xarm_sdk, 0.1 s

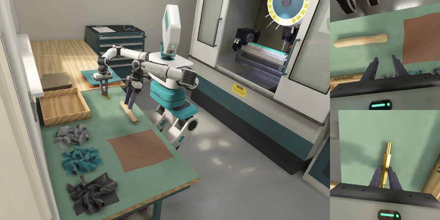R 432 -295 16, 0 0 -100, 100 -5 0, 25. L 458 148 142, 24 -3 -97, 10 99 0, 51. Base. Camera 1026 1214 837, -54 -67 -51, -81 59 8
right.set_servo_cartesian([432.1, -295.0, 15.5, -180.0, -0.3, 87.1])
right.set_gripper_position(165)
left.set_servo_cartesian([457.5, 147.8, 141.9, -180.0, 14.1, 174.1])
left.set_gripper_position(337)
base.move(0.0, 0.0, 0.0)

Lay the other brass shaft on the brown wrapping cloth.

right.set_servo_cartesian([433.2, -294.4, 16.5, -180.1, -0.3, 87.1])
right.set_gripper_position(83)
left.set_servo_cartesian([457.7, 147.8, 141.7, -180.0, 14.1, 174.1])
